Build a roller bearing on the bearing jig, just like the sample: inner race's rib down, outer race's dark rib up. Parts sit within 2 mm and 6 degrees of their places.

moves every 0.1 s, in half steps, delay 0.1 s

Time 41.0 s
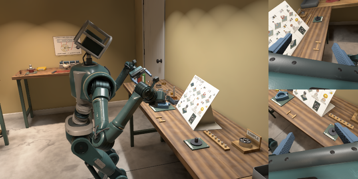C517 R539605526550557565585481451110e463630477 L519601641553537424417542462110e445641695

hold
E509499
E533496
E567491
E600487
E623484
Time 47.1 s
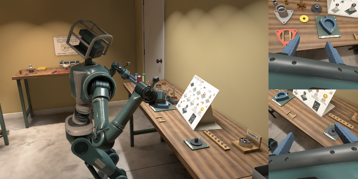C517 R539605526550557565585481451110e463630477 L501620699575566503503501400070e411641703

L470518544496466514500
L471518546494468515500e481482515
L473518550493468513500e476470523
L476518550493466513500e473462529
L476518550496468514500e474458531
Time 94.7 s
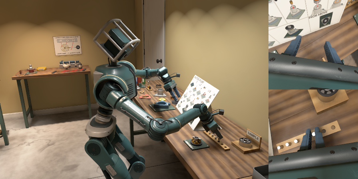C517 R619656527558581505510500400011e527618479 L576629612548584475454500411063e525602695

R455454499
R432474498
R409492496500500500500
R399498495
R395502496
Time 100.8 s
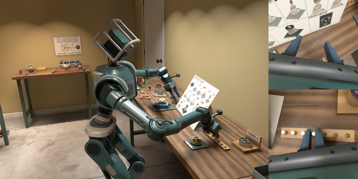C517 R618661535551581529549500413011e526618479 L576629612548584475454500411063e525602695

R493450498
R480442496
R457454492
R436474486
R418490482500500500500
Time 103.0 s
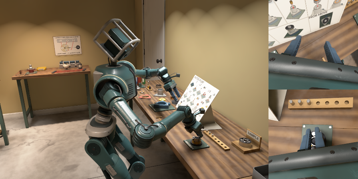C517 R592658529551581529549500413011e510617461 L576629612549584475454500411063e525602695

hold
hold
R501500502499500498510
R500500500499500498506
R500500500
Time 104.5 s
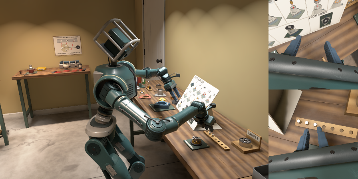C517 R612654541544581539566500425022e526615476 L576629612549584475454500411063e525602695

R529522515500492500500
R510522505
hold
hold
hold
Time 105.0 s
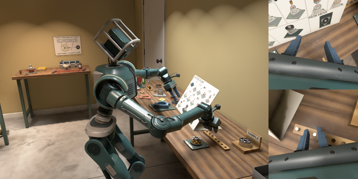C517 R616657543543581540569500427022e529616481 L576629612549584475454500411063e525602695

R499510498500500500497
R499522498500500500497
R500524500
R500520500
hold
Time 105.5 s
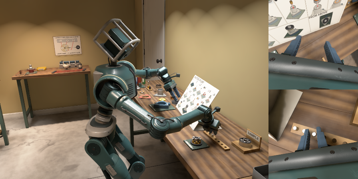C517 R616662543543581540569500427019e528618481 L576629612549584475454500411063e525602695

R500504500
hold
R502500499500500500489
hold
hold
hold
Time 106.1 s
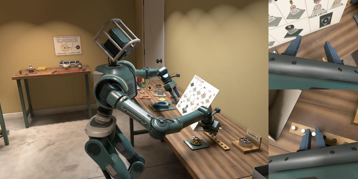C517 R616662543543581540569500427011e528618481 L576629612549584475454500411063e525602695

hold
hold
R500484500
R498466501
R489448498
R476442491
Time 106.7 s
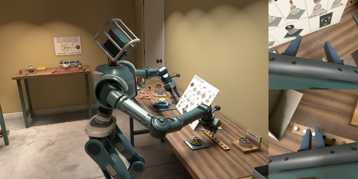C517 R615656543543581540569500427011e528615479 L576629612548584475454500411063e525602695

R452456483
R428478474500500500500
R412494467
R408500466
R423510474
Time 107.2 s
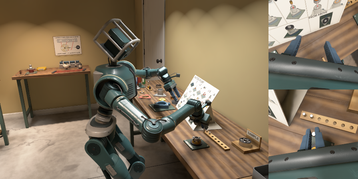C517 R596649536543581540568499427011e516614464 L576629612548584475454500411063e525602695

R447518482
R473526490
R492530494
R499520498
R500506500
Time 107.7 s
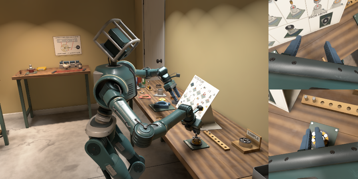C517 R589655533543581541569500427011e509615460 L576629612548584475454500411063e525602695

hold
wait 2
R499504498
R501510497
R501512497
R500512500
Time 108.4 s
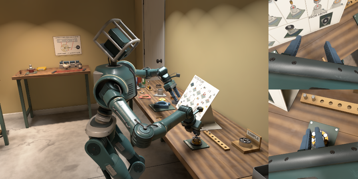C517 R589657533543581541569500427011e509616460 L576629612549584475454500411063e525602695

hold
hold
hold
R500500500500500500510
R500500500500500500506
hold
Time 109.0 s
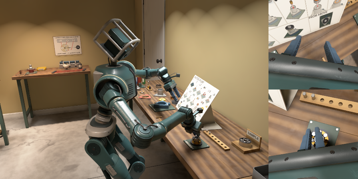C517 R588658533543581541569500427015e509616460 L576629612549584475454500411063e525602695

hold
R500494500
R500482500
R506476506500498500505
R518478515500494500500
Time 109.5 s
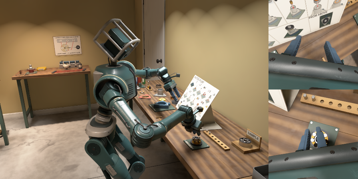C517 R589655533543581541569500428020e510615460 L576629612549584475454500411063e525602695

R537484527500490500500
R558492539500484500500
R570500550500480500500
R575500557500480500500
R569502552500480500500
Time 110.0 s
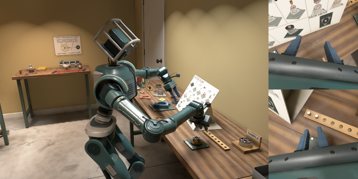C517 R605653544536581547579500439022e524615474 L576629612549584475454500411063e525602695

R554510540500484500500
R536518525499490498500
R519524512
R508520504
R503512501500500500500
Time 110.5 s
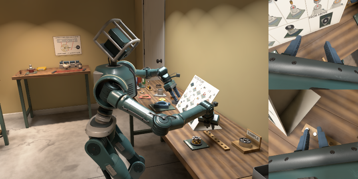C517 R614657550532581549584500446022e531616485 L576629612549584475454500411063e525602695

hold
hold
hold
R499510498500500500497
R499520498
R500524500
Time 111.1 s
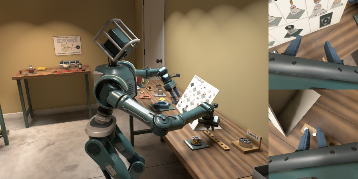C517 R614660550532581549584500446019e531617485 L576629612549584475454500411063e525602695

R500520500
hold
hold
R500500500500500500489
hold
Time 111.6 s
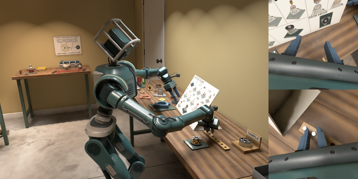C517 R614662550532581549584500446018e531618485 L576629612549584475454500411063e525602695

hold
hold
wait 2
R500484500
R499468498
R493450492
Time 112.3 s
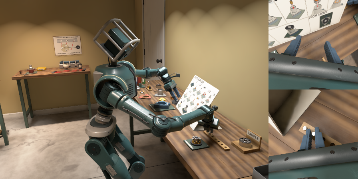C517 R614660550532581549584500446011e531616485 L576629612548584475454500411063e525602695

R482442485
R464454468
R444476450
R428494434500500500500
R422498428
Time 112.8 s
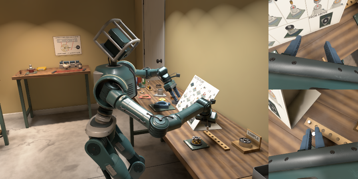C517 R602649539532581549584500446011e522613470 L576629612548584475454500411063e525602695

R420500428
R424502433
R442510448
R463518466
R483526483
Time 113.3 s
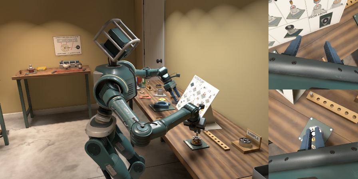C517 R584651524532581549584500446011e504612456 L576629612549584475454500411063e525602695

R496528495
R500520500
hold
hold
hold
R500504500
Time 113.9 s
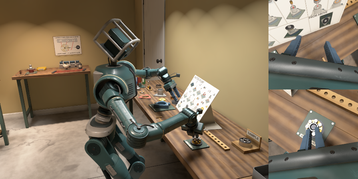C517 R584655524532581549584500446011e503613455 L576629612549584475454500411063e525602695

R501508502
R501510502
R500510500
R500510500
R500510500
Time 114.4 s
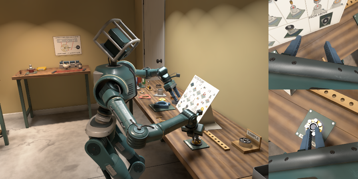C517 R584657524532581549584500446011e503614456 L576629612549584475454500411063e525602695

hold
hold
hold
R500500500500500500506
hold
hold
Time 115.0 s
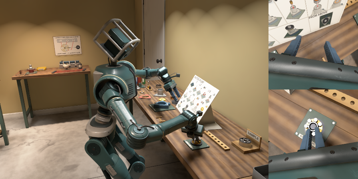C517 R584658524532581549584500446016e503614456 L576629612549584475454500411063e525602695

hold
R500494500
R500482500
R507476508500498500505
R516478522500494500500
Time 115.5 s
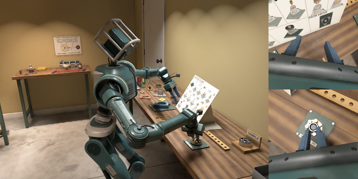C517 R585655525531581550585500447022e504613456 L576629612549584475454500411063e525602695

R531486540500490500500
R546494558500486500500
R557498571500484500500
R561500578500482500500
R564500579500482500500
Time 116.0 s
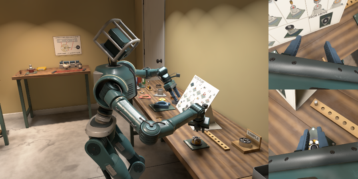C517 R597653540524581553591500458022e521615470 L576629612549584475454500411063e525602695

R562500580500482500500
R554502570499484498500
R544506554499488498500
R530514536500492500500
R515522518
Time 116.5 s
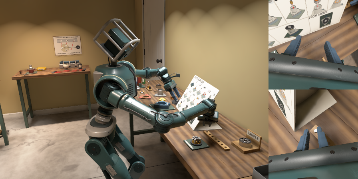C517 R611655557517581556596500471022e535614490 L576629612549584475454500411063e525602695

R506520506
R500510500499500498500
hold
hold
hold
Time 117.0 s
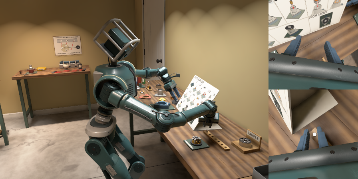C517 R611657558517581556596500471022e535615492 L576629612549584475454500411063e525602695

R502512499
R502522499
R500524500
R500518500
R500510500
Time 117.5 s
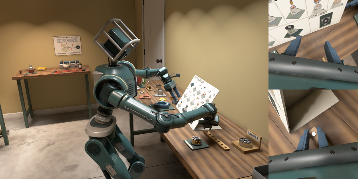C517 R611662558517581556596500471022e535616492 L576629612549584475454500411063e525602695

R500504500
hold
R500500500500500500486
hold
hold
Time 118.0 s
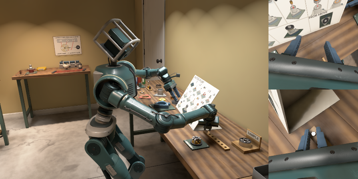C517 R611662557517581556596500471012e535617493 L576629612549584475454500411063e525602695

hold
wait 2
R500488500
R500472500
R496454495
R491444486
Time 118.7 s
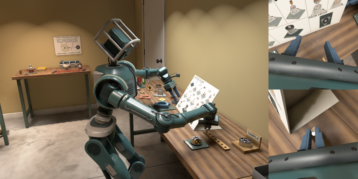C517 R611658557517581556596500471011e535614491 L576629612549584475454500411063e525602695

R481454471
R472470455
R459486436
R450496424
R446500417
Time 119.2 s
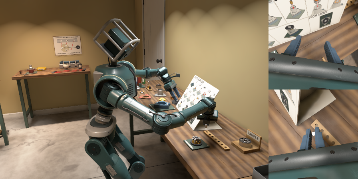C517 R602649543517581556596500471011e527613476 L576629612548584475454500411063e525602695

R446500417
R450500422
R455502431
R468510450
R479520469
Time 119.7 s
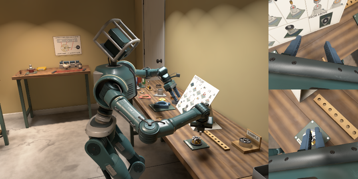C517 R590650525517581556596500471011e512613461 L576629612548584475454500411063e525602695

R492526488
R497526497
R500518500
hold
hold
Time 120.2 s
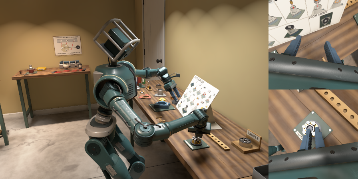C517 R588655523517581556596500471011e510614460 L576629612549584475454500411063e525602695

hold
R501502502
R499506503
R498510501
R500512500
R502508499
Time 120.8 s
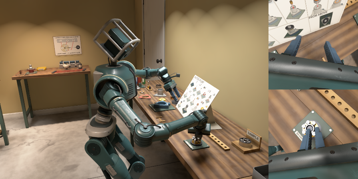C517 R588657523517581556596500471011e510615461 L576629612549584475454500411063e525602695

R500504500
hold
hold
R500500500500500500510 L500500511500496500523
R500498500500500500506 L500500525500490500500
R500484500 L501500546500480500500
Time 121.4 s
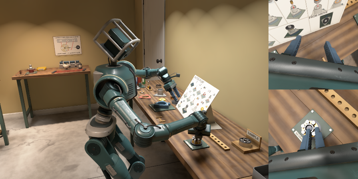C517 R588658523517581556596500471017e510615461 L576629614549584476456500410071e523601697

R500464500 L501500563501472497500
R499436498500502500500 L501500576501468497500
R496416495500506500500 L501500582501466497500
R490416491500514500500 L502498586501464497500
R485430482500524500500 L500500585502464499500
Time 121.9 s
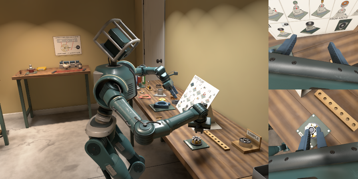C517 R587641522520581555594500466017e510609458 L577629635556583493486501401086e510596705

R481450475499532503500 L497500584502464499500
R479464471499536503500 L495498584501464497500
R477478470501536502500 L495498584501464497500
R477486470500536500500 L495500584501464497500
R479492469498538501500 L497500584501464497500
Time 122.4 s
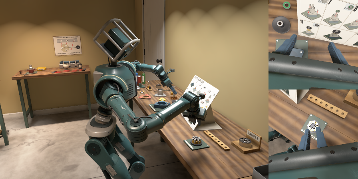C517 R582632515534582547580501440017e499603450 L576629656556582511516502401086e497587709

R479494469499538503500 L497500584502466499500
R477498470501538502500 L497500582502466499500
R476500468501538502500 L497500582501464497500
R476502468499538503500 L495500584501464497500
R478502467499538503500 L495498584501464497500
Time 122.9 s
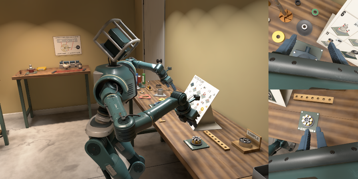C517 R575630506547582531554501416017e489598446 L576629679551581529548502412086e489581711

R476502468499538503500 L495498582501464497500
R476500468498538501500 L495500582502464499500e492500501
R474500469498536501500 L495500582502464499500
R474502469501536502500 L495498582501466497500
R476500468501536502500 L495498582501466497500
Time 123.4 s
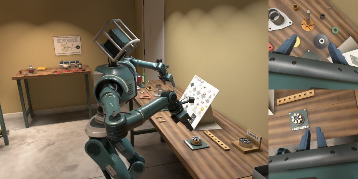C517 R569631498554583512521500402017e481595443 L575629702539580545574501433086e486579711

R477500470499534503500 L494498580501464497500
R484500478498526501500 L495500576501466497500
R489502487500516500500 L495500570501470497500
R494502494 L494500551502478499500
R499500498500502500500 L496500531502486499500
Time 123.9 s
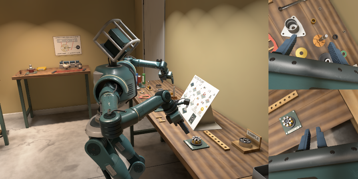C517 R564631492555584499498500400017e478593443 L573629722525579556591500459086e487580711

L499500515
hold
hold
hold
B500502501
B499506504
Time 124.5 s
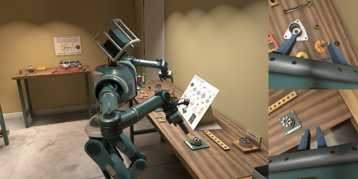C517 R564631492555584499497500400017e478593443 L573629725523579557593500462086e487580711

B498512507
L500502500500498500500 B497518511
B497523515
L501500502 B496527518
B496531520
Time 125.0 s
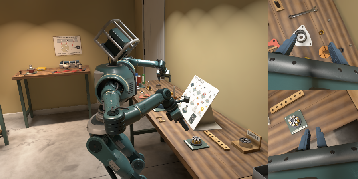C517 R567631505555584501501500400017e484593454 L567629738520578559594500467086e480580722

B495534521
B495535522
B494535522
B495533522
B495531520
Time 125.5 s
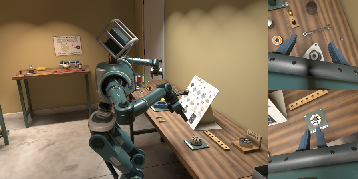C517 R571631533555584506510500400017e493593475 L552629765516579560597500475086e467580742

B496528518
B496524515
B497519512
B498513508
B500507505
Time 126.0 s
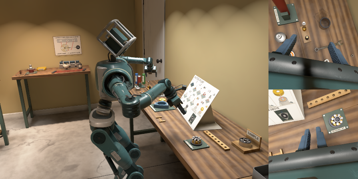C517 R573631553554584509516500401017e497593489 L539629784512579561598500481086e458580754

hold
hold
hold
hold
hold
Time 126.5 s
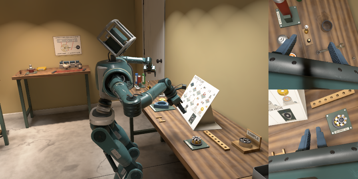C517 R573631554554584509516500401017e498593490 L539629785512579561598500481086e457580755

L510502511
L520502523500498500500
L537504545500496500500
L552504565500494500500
L562508576500494500500
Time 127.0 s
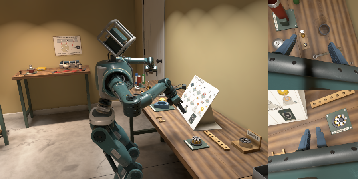C517 R573631554554584509516500401017e498593490 L548630796509579561599500484086e466587755

L564514577502492500500
L557528570502494500500
L550542561502496500500
L537556545502496498500
L525566529
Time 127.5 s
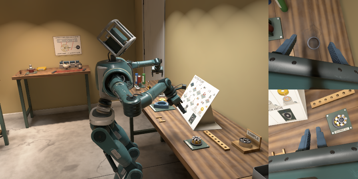C517 R573631554554584509516500401017e498593490 L561639811507579561599500489086e486598752

L513570518
L505570509
L502556502500500500500
L500538500
L500518500
